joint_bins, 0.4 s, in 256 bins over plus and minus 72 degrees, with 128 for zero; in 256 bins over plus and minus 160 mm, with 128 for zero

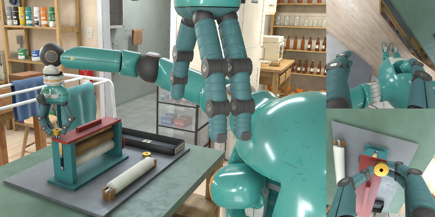R joints 89 85 -71 62 -81 97 -154, 490 -548 1057, 0 0 -100, 88 -47 0, 23, tips 0 -21 144, 12 20 146, -12 20 146. L joints 143 73 -79 96 -44 115 -25, 317 195 1325, 0 0 -100, 0 -100 0, 126, tips 0 75 145, 12 -74 147, -12 -74 147. Torso joints 476. Base. Camera 449 521 1416, -26 -93 -27, -96 27 1

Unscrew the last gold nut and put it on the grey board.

129 128 128 128 128 129 127 17 128 128 128 128 128 128 128 128 128 128 128 128 128 128 128 128 255 128 128 128 128 128 128 128 128 128 128 128 128 128
